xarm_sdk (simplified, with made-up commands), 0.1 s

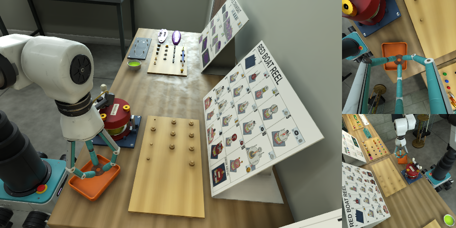R 480 -190 63, 1 0 -100, 56 -83 1, 22, tips 0 -16 199, 16 9 200, -14 11 199. Base. Camera 662 -470 530, -2 73 -68, 99 8 6
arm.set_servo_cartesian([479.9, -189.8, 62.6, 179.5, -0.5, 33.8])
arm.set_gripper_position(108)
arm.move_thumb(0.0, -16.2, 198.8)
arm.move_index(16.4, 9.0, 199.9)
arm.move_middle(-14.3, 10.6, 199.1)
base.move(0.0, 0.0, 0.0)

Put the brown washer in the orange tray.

arm.set_servo_cartesian([463.0, -186.7, 50.4, 180.0, -0.1, 33.8])
arm.set_gripper_position(37)
arm.move_thumb(0.0, -3.2, 194.5)
arm.move_index(-1.8, -0.8, 193.3)
arm.move_middle(1.1, -0.1, 193.2)
base.move(-0.1, 0.1, 0.0)
